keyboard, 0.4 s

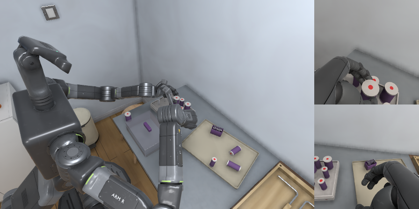R 112 602 490, -15 90 40, 96 4 27, 37, tips 15 21 124, 24 73 125, 6 74 125, -10 40 66, -21 39 60. L 109 690 725, 69 71 -14, -20 0 -98, 30, tips 16 -25 124, 24 -69 126, 6 -70 125, -10 -43 56, -22 -42 51. Base. Camera 823, 0 71 70, 100 0 0

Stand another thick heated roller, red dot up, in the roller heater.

R> x1 L> f3 x15
